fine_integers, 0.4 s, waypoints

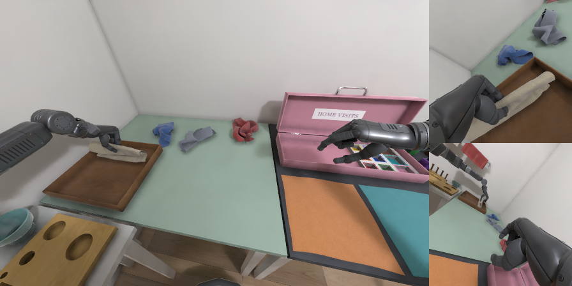R 497 -228 972, 13 48 -87, 22 84 50, 25, tips 15 19 124, 15 75 125, 6 43 74, -10 40 66, -22 39 59. L 526 531 854, 0 0 -100, -100 5 0, 1, tips 16 -29 124, 21 -47 124, 4 -45 124, -13 -47 122, -28 -90 109. Base. Head 12 32. Camera 170 19 1261, 73 17 -66, 20 -98 -3
49691,-22752,97195,3875,29482,7863,2496,1524,1901,12438,1473,7485,12529,647,4311,7417,-1000,4000,6572,-2154,3945,5911,52567,53107,85371,-21660,22744,-6,146,1564,-2946,12369,2138,-4675,12448,372,-4508,12438,-1251,-4694,12176,-2814,-9019,10893,0,0,0,2021,5502

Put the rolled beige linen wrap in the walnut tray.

49680,-22775,97203,3876,29475,7891,2479,1527,1911,12439,1468,7461,12530,646,4292,7354,-1007,4013,6570,-2123,3866,5888,56435,53066,83284,-21669,22753,-1,25,1638,-4039,12091,2003,-3967,12132,416,-4260,12300,-1242,-4642,12151,-2779,-9031,10900,-6,-11,3,2019,5500
